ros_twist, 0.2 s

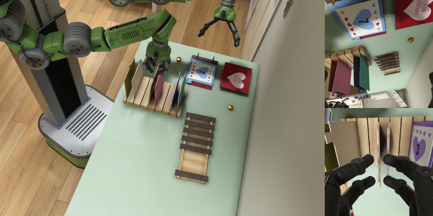R 462 128 218, -5 -2 -100, 94 34 -6, 12, tips 19 -14 147, 18 14 147, -18 14 146, -18 -14 146. L 581 447 197, 21 -51 -84, 98 15 15, 126, tips 18 86 139, 18 -86 139, -18 -86 139, -18 86 139. Base. Camera 904 -540 1219, -26 45 -85, 81 58 6

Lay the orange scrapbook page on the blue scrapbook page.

right_twist: {linear: {x: -0.006, y: -0.001, z: -0.081}, angular: {x: 0.03, y: -0.02, z: 0.00}}
right_gripper: {position: 0.012}
right_thumb: {thumb_x: 0.000, thumb_y: 0.000, thumb_z: 0.000}
right_index: {index_x: 0.000, index_y: 0.000, index_z: 0.000}
right_middle: {middle_x: 0.000, middle_y: 0.000, middle_z: 0.000}
right_ring: {ring_x: 0.000, ring_y: 0.000, ring_z: 0.000}
left_twist: {linear: {x: 0.000, y: 0.000, z: 0.000}, angular: {x: 0.00, y: 0.00, z: 0.00}}
left_gripper: {position: 0.126}
left_thumb: {thumb_x: 0.000, thumb_y: 0.000, thumb_z: 0.000}
left_index: {index_x: 0.000, index_y: 0.000, index_z: 0.000}
left_middle: {middle_x: 0.000, middle_y: 0.000, middle_z: 0.000}
left_ring: {ring_x: 0.000, ring_y: 0.000, ring_z: 0.000}
cmd_vel: {linear: {x: 0.000, y: 0.000}, angular: {z: 0.00}}
